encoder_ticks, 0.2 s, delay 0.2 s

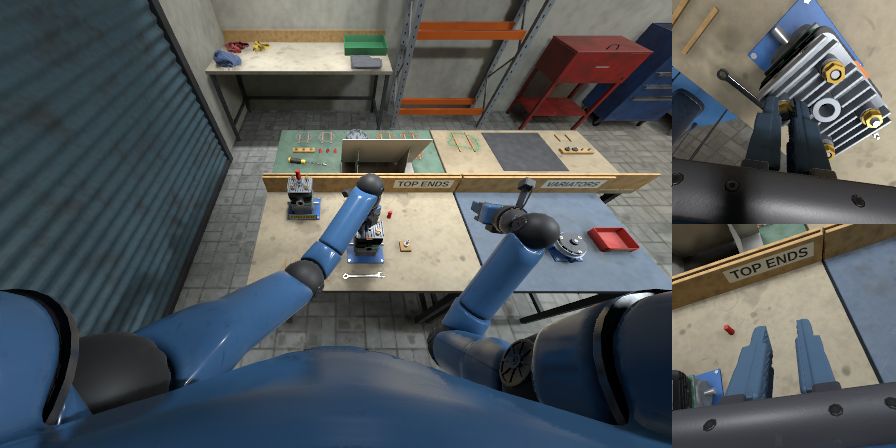R joints 36 9 129 21 -90 163, 521 -436 378, 78 -12 -62, -16 -99 0, 24. L joints -34 37 67 0 -105 -111, 549 -99 210, -1 0 -100, 58 -81 0, 12. Torso joints 843. Base. Head 0 56. Camera 101 0 907, 56 0 -83, 0 -100 0
2456,2147,3521,2286,1027,3898,24,1664,2472,2811,2050,858,790,12,843,0,0,2048,2048,2685

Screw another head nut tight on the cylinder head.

2456,2147,3521,2285,1027,3898,24,1665,2471,2812,2052,859,216,9,843,0,0,2048,2047,2685
